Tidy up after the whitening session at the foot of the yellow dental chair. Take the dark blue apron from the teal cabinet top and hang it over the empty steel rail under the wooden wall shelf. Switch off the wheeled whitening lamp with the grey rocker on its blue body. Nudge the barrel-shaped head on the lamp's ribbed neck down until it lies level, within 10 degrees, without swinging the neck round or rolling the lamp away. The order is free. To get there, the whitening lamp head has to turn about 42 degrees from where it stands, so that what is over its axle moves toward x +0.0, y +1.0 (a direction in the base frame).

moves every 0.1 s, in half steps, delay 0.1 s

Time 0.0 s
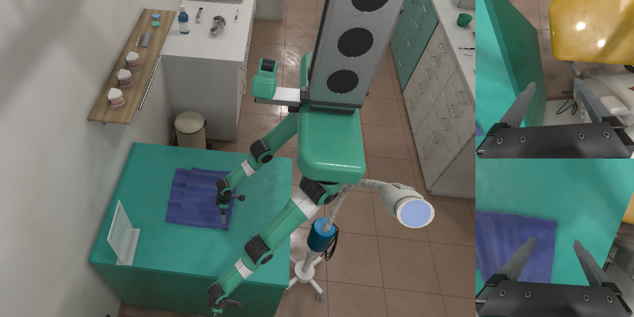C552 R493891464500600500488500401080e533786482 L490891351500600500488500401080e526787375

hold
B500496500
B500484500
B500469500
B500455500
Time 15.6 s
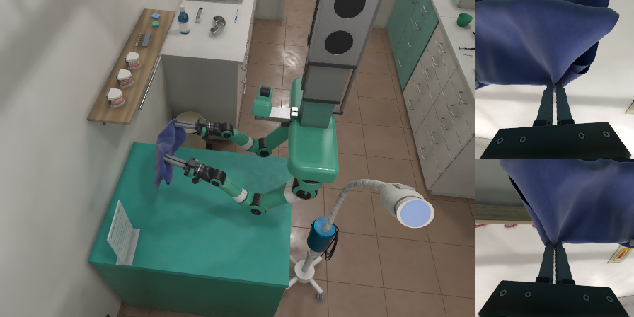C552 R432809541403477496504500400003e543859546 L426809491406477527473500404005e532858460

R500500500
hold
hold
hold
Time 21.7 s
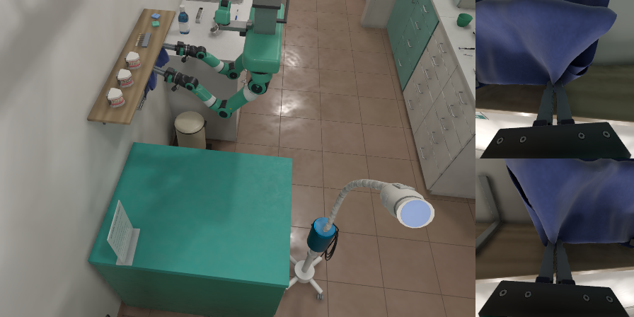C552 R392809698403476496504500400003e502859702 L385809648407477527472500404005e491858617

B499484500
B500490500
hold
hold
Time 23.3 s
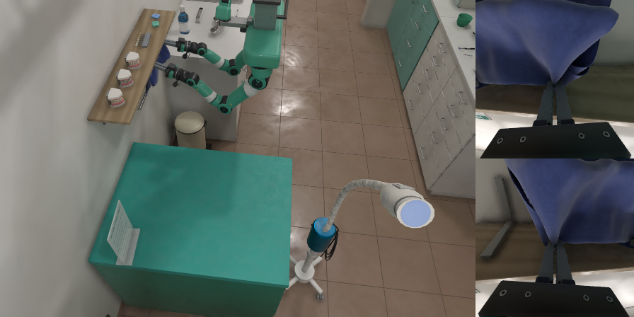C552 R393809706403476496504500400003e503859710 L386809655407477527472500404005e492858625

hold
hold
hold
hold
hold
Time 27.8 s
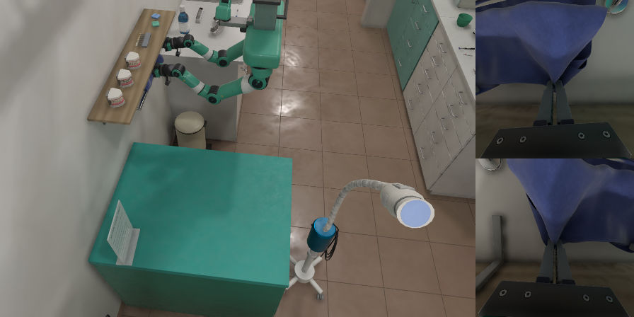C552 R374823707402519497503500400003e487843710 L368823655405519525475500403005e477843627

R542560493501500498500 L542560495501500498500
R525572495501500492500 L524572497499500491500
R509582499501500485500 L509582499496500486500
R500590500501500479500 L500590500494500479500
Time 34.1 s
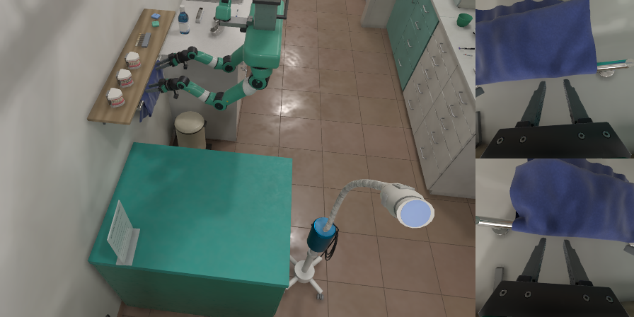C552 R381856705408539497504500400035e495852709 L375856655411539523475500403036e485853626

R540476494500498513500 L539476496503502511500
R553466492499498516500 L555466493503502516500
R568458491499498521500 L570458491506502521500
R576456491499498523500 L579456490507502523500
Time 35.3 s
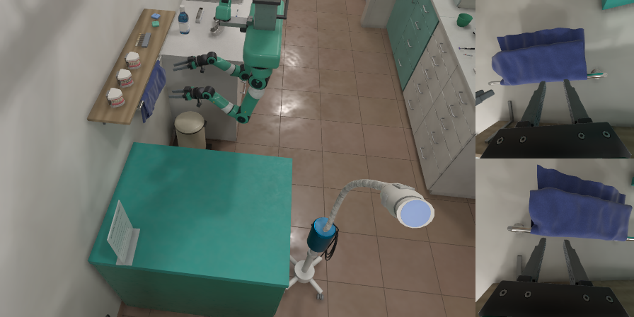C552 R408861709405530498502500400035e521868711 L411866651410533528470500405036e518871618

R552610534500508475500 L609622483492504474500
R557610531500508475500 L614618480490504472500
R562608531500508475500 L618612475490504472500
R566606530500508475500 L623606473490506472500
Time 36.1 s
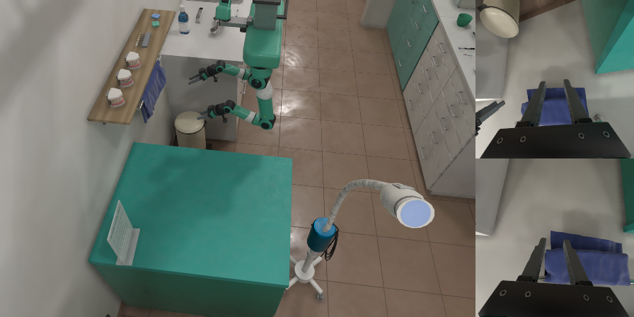C552 R430898719417556506493500400035e539873712 L452904643427562527465500406036e552871606

R578588519497506476500 L626566461490504473500
R570576517499506479500 L612554465490504478500
R555558512499504485500 L585538473493504483500
R537540508499504489500 L559526481496502488500
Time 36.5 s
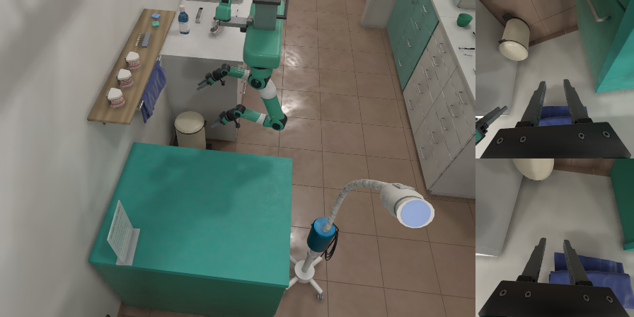C552 R443913723426567508489500401035e548873711 L473915637437574525463500407036e567865600

R522522503 L533514490
L514506496499500496500
hold
hold
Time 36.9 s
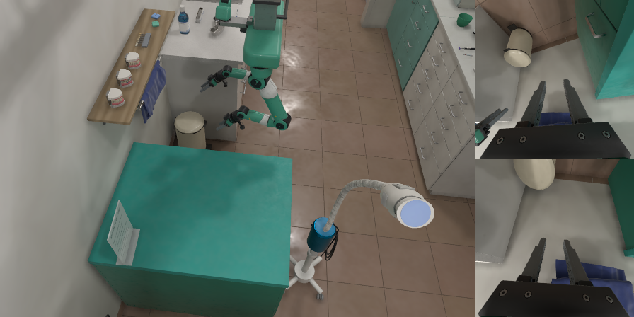C552 R446917723428569509488500401035e551873711 L479917635441577524462500407036e572863598

hold
hold
B500500501
B500501504
B500501509
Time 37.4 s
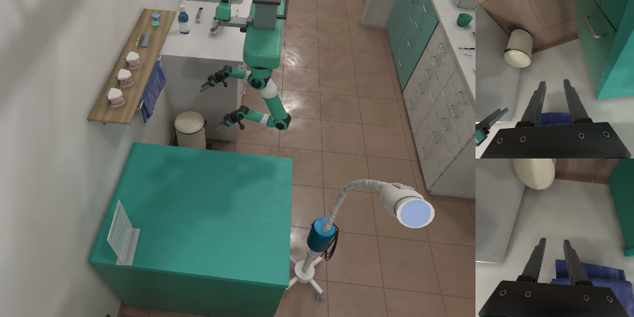C552 R446917723428569509488500401035e551873711 L479917635441577524463500407036e572863598

R500500500 B500501515
B500502520
B500503525
B500503529
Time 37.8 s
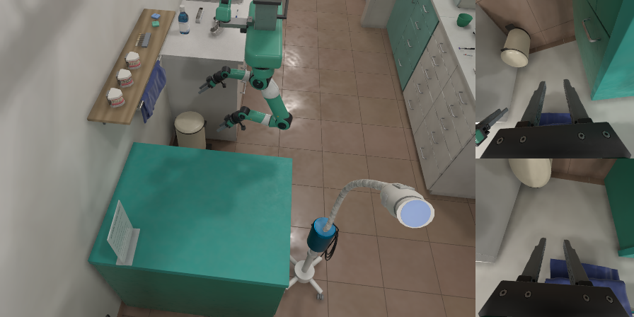C552 R443917718428569505493500400035e549873711 L480917631440577521467500406036e574863599

B500504534
B500505538
B501506543
B501507547
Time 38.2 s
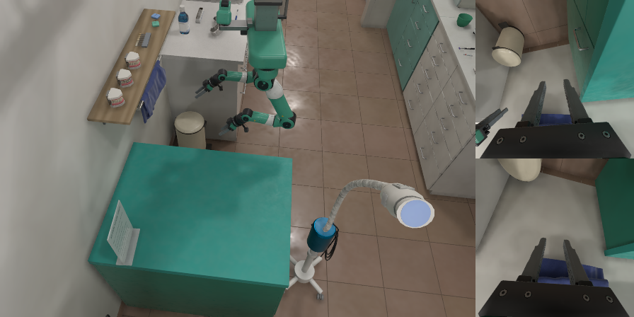C552 R438917705428569498503500400035e544873709 L484917623438577515477500403036e580863600

B502509552
B502511556
B503513560
B504514563
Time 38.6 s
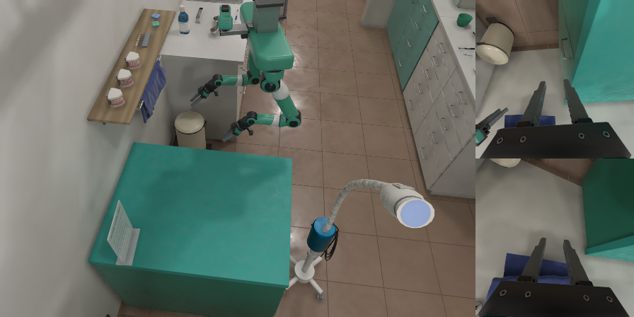C552 R431917684429569486519500402035e536873705 L490917610436577505493500400036e588863603

B506516566
B507518570
B509520573
B511521575
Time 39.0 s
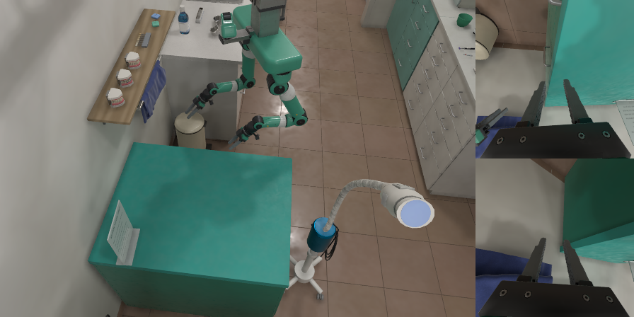C552 R427917650434569471541500409035e523873693 L500917591437577490516500401036e599863607

B514522578
B517524580
B519525582
B522525584
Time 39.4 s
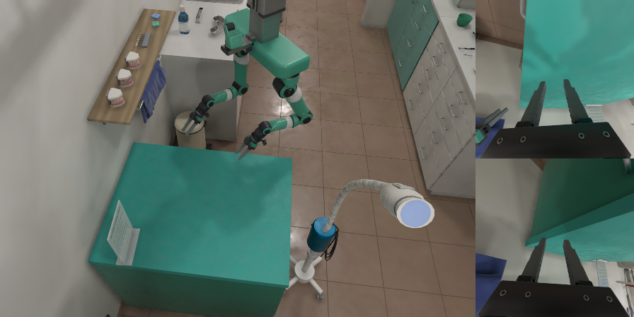C552 R427917616441569458559500419035e513873681 L511917574440577477536500407036e604863609

B525525586
B528525587
B531524587
B533523588
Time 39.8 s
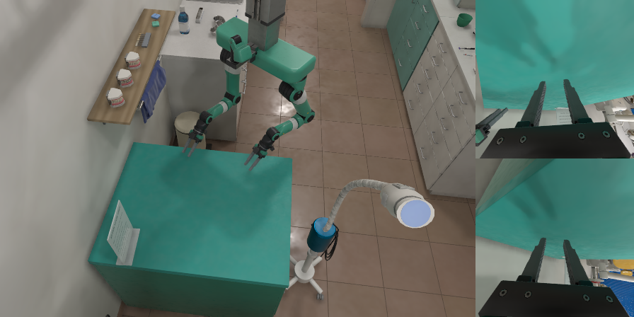C552 R435917567456569443579500439035e499873651 L528917551449577461561500421036e607863612

B536521588
B538519588
B539516588
B540514587
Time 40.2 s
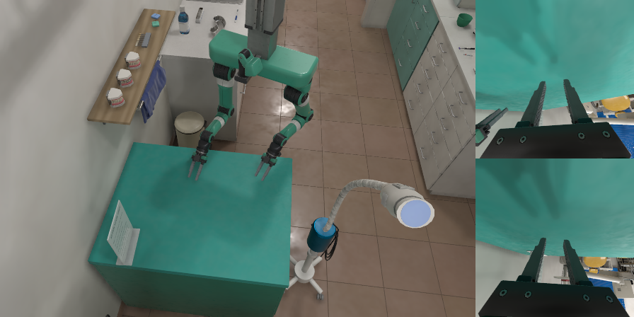C552 R448917530470569434591500459035e492873630 L542917535459577450577500437036e605863613

B541512586
B541510585
B540509584
B539509583
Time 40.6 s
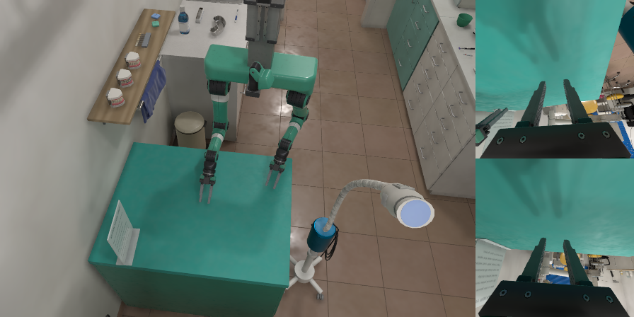C552 R467917492488569429599500483035e485873600 L557917521473577442591500458036e599863612

B538509580
B537508578
B536508575
B535508573
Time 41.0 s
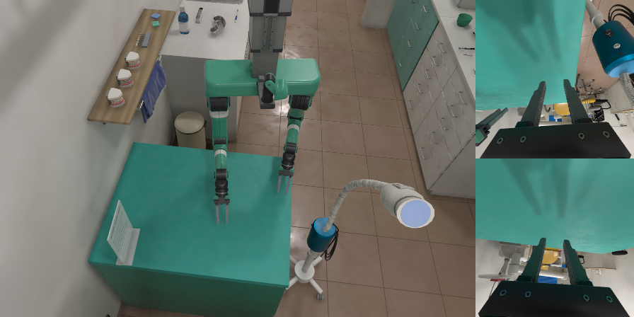C552 R493917462505569428600500507035e484873571 L573917512488577437598500481036e592863610

B534508570
B532507566
B530506563
B528506559
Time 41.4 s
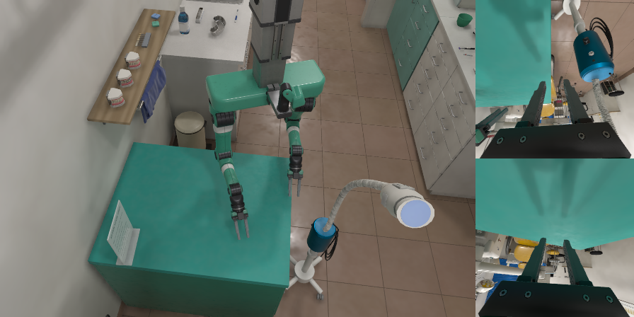C552 R524917440521569431596500530035e492873541 L591917507502577436600500504036e586863607

B527505555
B525505551
B523504548
B521504543
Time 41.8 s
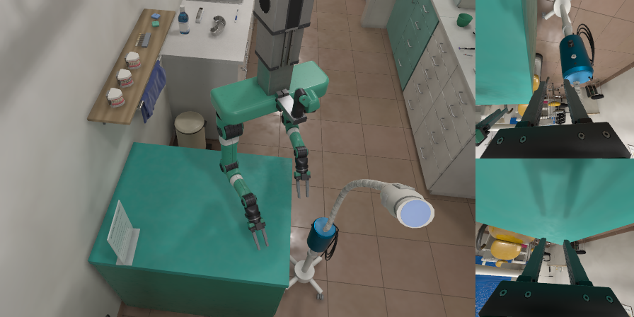C552 R544917431531569435590500543035e498873528 L601917505511577437598500518036e583863604

B519504538
B516503534
B514502529
B511502524
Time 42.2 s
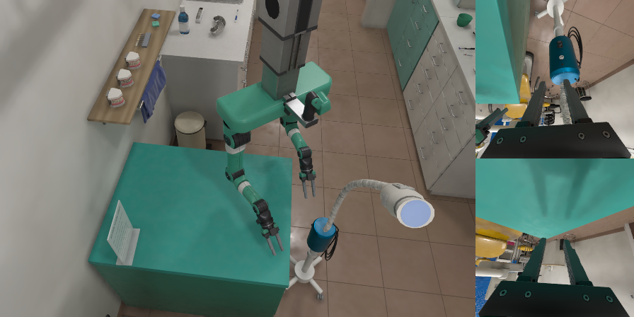C552 R562917425538569438585500552035e505873516 L610917506518577439596500529036e581863602

B509502519
B507501514
B505501509
B502500505
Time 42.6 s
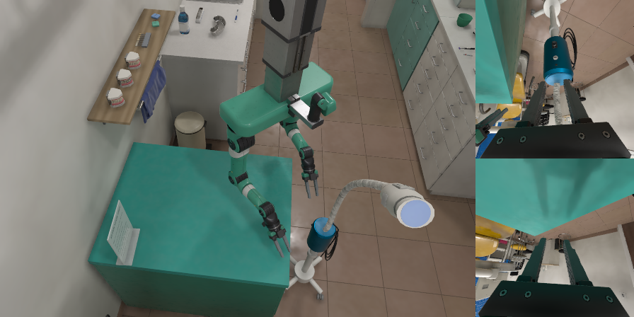C552 R570917423541569441582500557035e509873510 L614917506521577440594500534036e580863600

hold
hold
hold
hold
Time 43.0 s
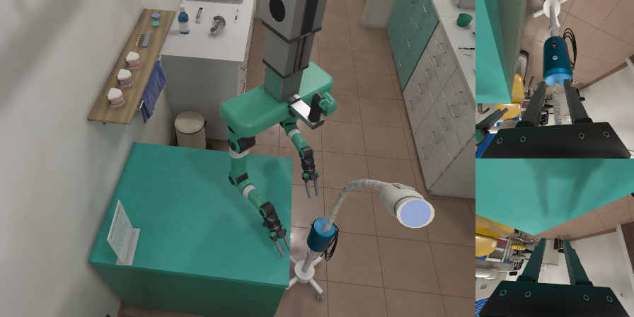C552 R571917423541569441582500557035e510873509 L614917506522577440594500534036e580863600

hold
L501512498
L502528494500500500482
L505554491
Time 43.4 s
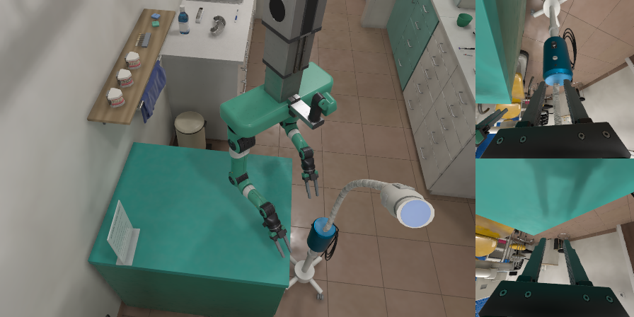C552 R571917423541569441582500557035e510873509 L615919506522577440594500534036e580863600

L507578485500500500464
L509604480500498500500
L511620474
L512628468
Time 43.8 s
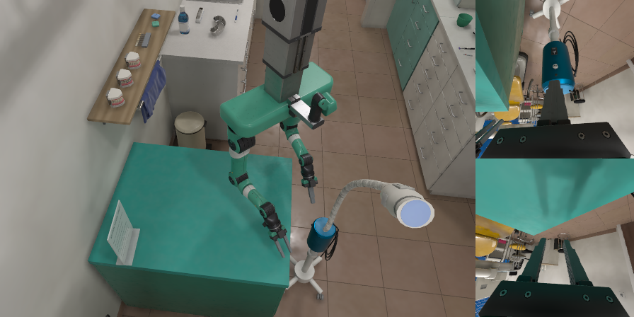C552 R571917423541569441582500557035e510873509 L616932503522577440594500535000e581865596

L516628463502498501500
L516618463504498501500
L516602465
L511576474504500501500
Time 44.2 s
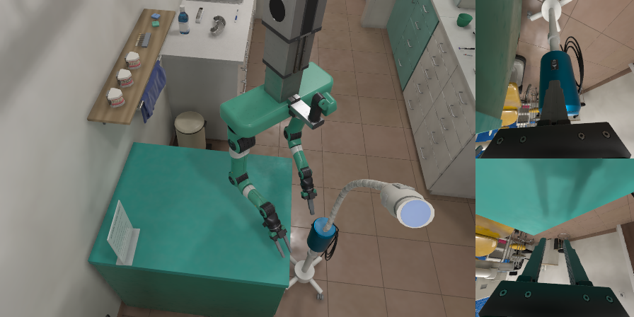C552 R571917423541569441582500557035e510873509 L619954497522577441593500535000e586870583

L508554484
L505530491
hold
hold
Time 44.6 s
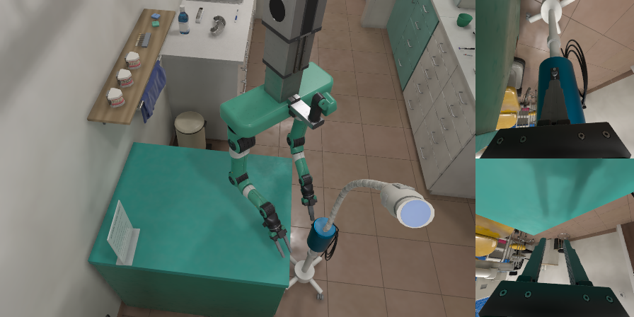C552 R571917423541569441582500557035e510873509 L620962494522578441594500535000e590873573

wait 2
L501508496
L503516490
L504528487
L505534485
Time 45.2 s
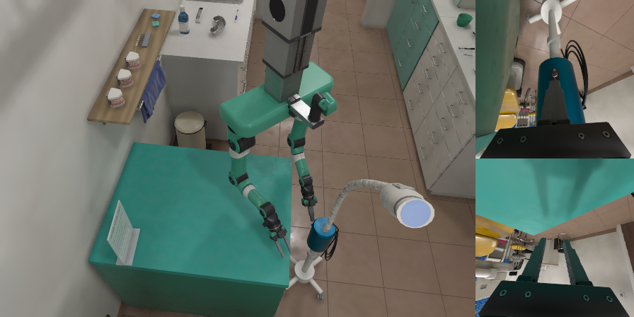C552 R571917423541569441582500557035e510873509 L620964493522578442594500535000e591873569

L506536489
L504532493
L503530499
L502526494
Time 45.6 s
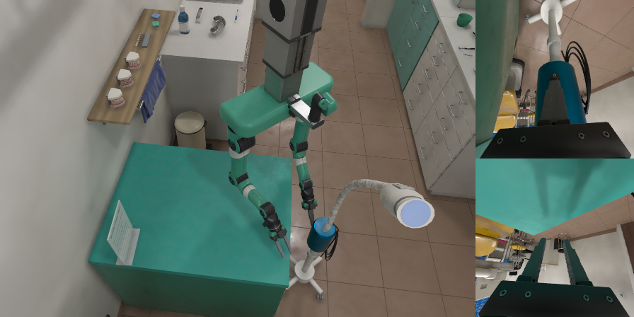C552 R571917423541569441582500557035e510873509 L621970492522578442593500535000e594873563

L502520492
L501516496
hold
hold
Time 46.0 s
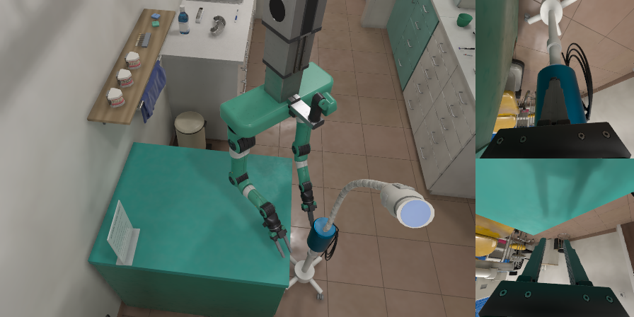C552 R571917423541569441582500557035e510873509 L621974491522578441594500535000e596873557

hold
hold
R503488490498500499500 L499502504
R509474480495502496497 L498496506
R517452459490502492500 L497488510
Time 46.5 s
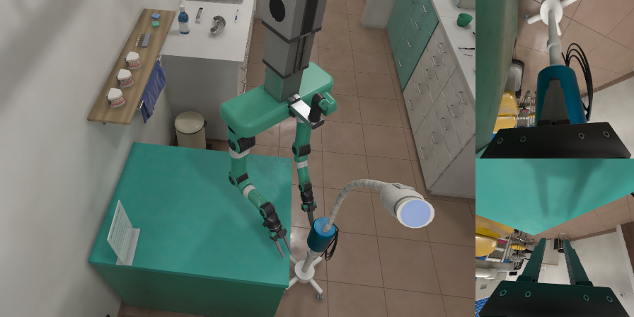C552 R571916422542569440582500557035e510873509 L621974491522578441594500535000e596873557

R525430443485504489500 L497478510502498501500
R531404426479504487500 L495470515
R532386414474504483495 L494462519
R532372409472506482500 L491456522
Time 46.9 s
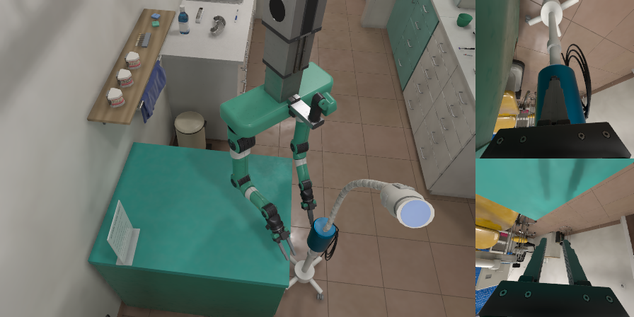C552 R575903412545560434583500556027e515873502 L620970493522579442593500536000e593873566

R529364411470506482500 L491454522
R524358413470506482500 L492458518
R520354418470506482495 L493464515
R514352425470506482500 L494474511
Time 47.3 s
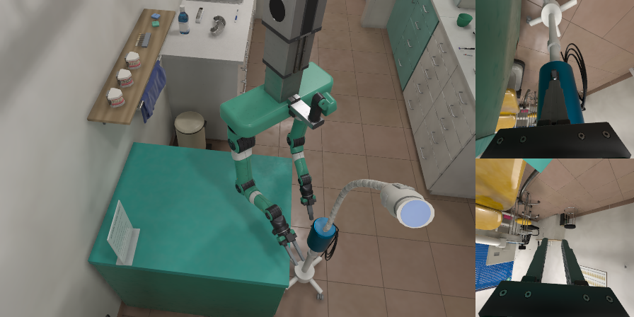C552 R580880397548543424585500553022e521871492 L619962497522579443593500536000e589872576

R510348430470506482497 L498482508
R504344436470506482500 L499490504
R500342441470506484497 L499496502
R496340448470506484500
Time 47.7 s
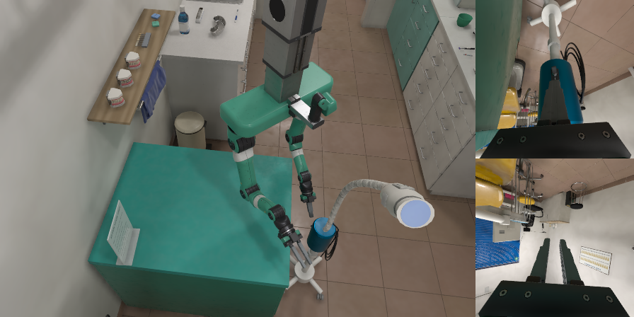C552 R582858387549527417586500551019e525869485 L618960498522579443593500536000e588872578

R492340455470506484497
R487338462468506483500
R481336468468506483497
R476336475468506483500
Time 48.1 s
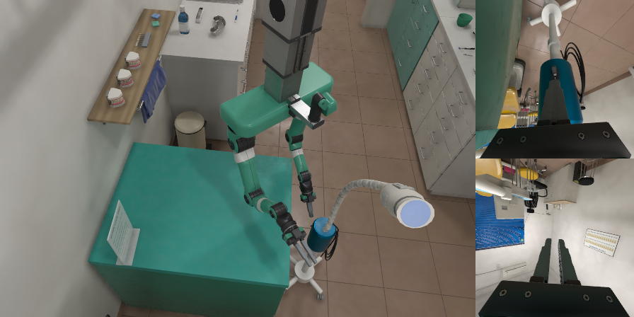C552 R581830378548507412588500548013e529864474 L618959498522579442593500536000e588872578

R477340482470506484500
R477354488471506486500
R477374494475506487500
R480404498482504492500
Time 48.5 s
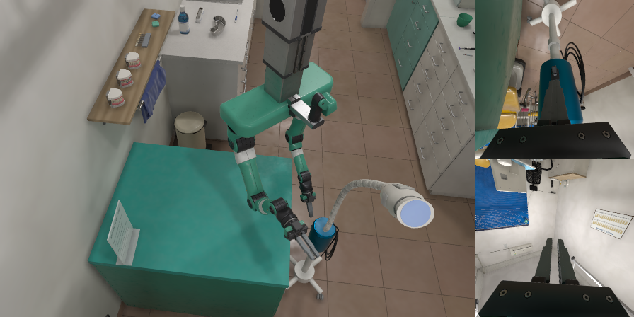C552 R577803374544486411589500545010e532857465 L618959498522579442593500536000e588872578

R485434499487502494503
R492464499493502496500
hold
R500496500498500499496
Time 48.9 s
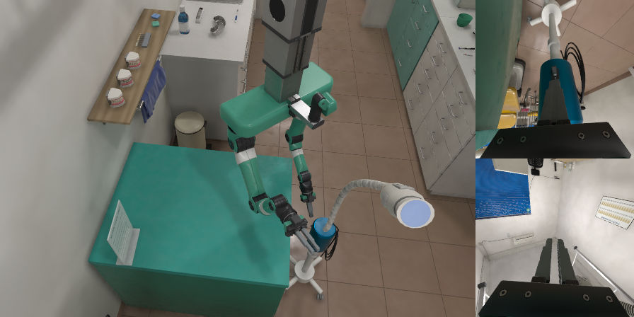C552 R574789374542477412590500543013e534853460 L618959498522579442593500536000e588872578

hold
R500500500
hold
hold
hold
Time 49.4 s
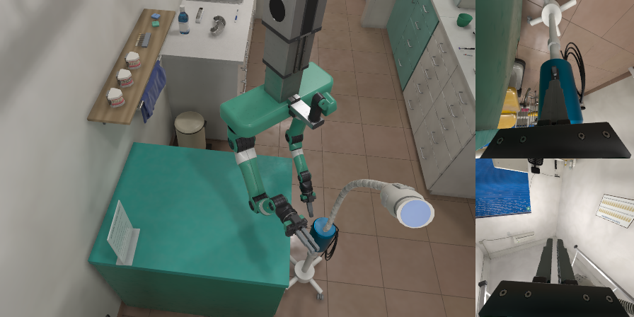C552 R574789374542476412590500543008e534853460 L618959498522579442593500536000e588872578

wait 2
R500496500 L500494500
R500486500e502486501 L500486500e500486500
R500474500e502474501 L500474500e500472500
R500460500e499460502 L500462500e501458498
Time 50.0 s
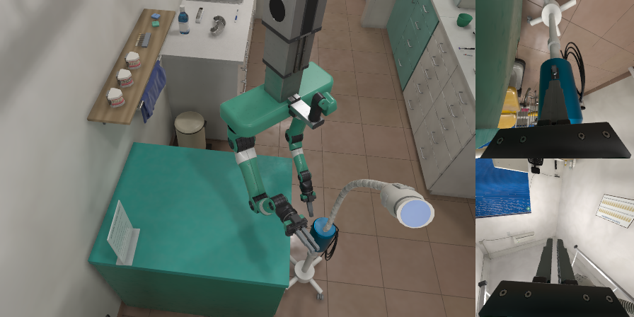C552 R574787374542476412590500543008e534853460 L618958498522579443593500536000e588871579

R500452500e500452500 L500452500e500452500
R500442500e503444497 L500442500e499448504
R500438500e504442495 L500438500e498446506
R500438500e504442495 L500438500e498446506
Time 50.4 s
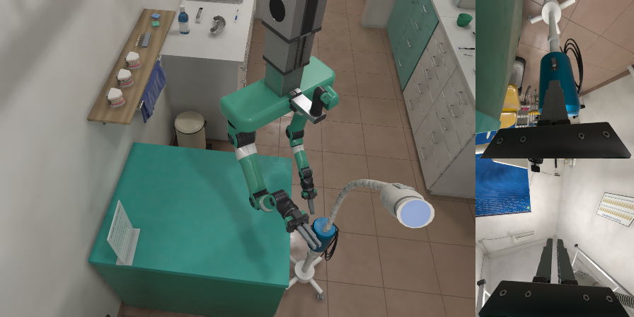C552 R574777374542476412590500543008e534842459 L618948498522579442593500536000e588861579

R500442500e503444497 L500442500e499446502
R500446500e503446499 L500446500e500446500
R500446500e500446500 L501446498e500446500
R500448500e499448502 L501448498e501448498
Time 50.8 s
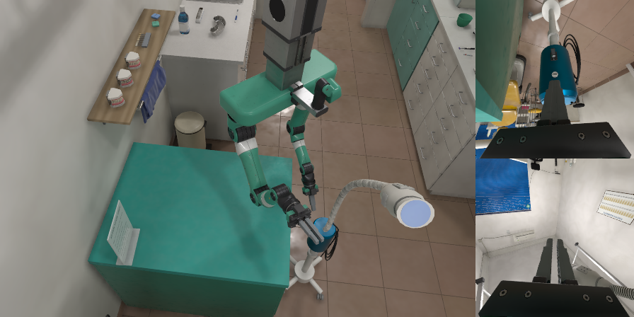C552 R574769374542476412590500543008e534835459 L618939498522579443593500536000e588854580

R500448500e500448500 L500448500e500448500
R500450500e499450502 L500450500e500448500
R500448500e500448500 L500448500e500448500
R500450500e499448502 L500448500e500448500
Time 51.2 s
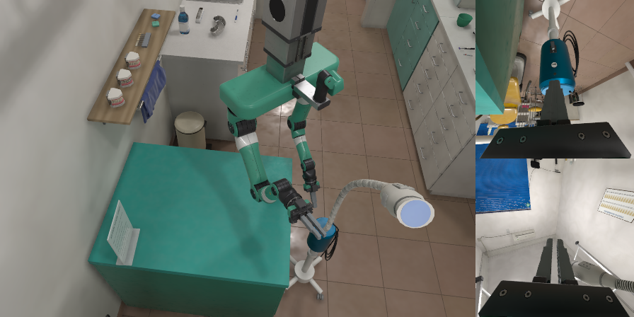C552 R574759374542476412590500543008e534824459 L618929498522579442593500536000e588843579

R500448500e500448500 L500448500e500448500
R500450500e499450502 L500450500e500448500
R500448500e500448500 L500450500e500448500
R500448500e500448500 L500448500e500448500
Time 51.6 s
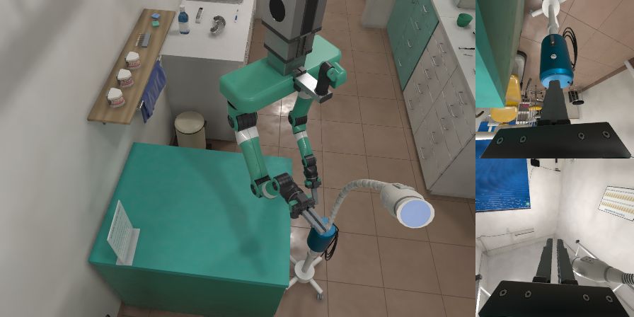C552 R574751374542476412590500543008e534817459 L618922498522579442593500536000e588837579

R500450500e500448500 L500448500e500448500
R500448500e500448500 L500448500e500448500
R500448500e500448500 L500448500e500448500
R500448500e500448500 L500448500e500448500
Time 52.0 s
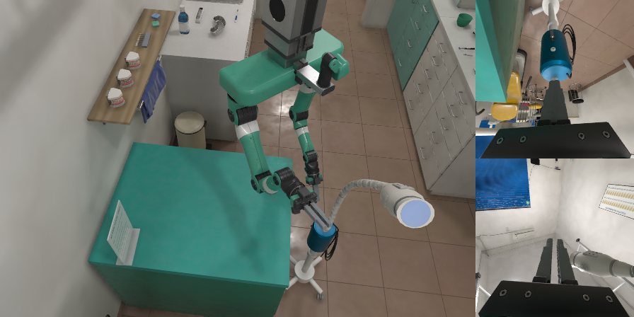C552 R574742374542476412590500543008e534809459 L618913498522579442593500536000e588828579

R500448500e500448500 L500448500e500448500
R500450500e499450502 L500450500e501448498
R500456500e498452506 L500456500e502448494
R500466500e498460508 L500466500e503454490
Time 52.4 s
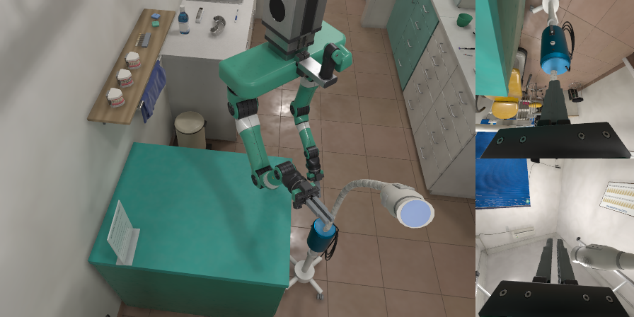C552 R574732374542476412590500543008e534798459 L618903498522579442593500536000e588817579

R500478500e498474506 L500478500e502470492
hold
hold
hold
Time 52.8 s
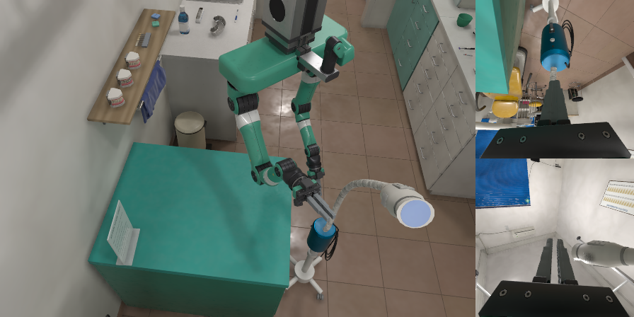C552 R574730374542476412590500543008e534794460 L618900498522579442593500536000e588813578

hold
R506488500497498501500
R513474500494496504500
R525450500489494509500
R538428500482490515500
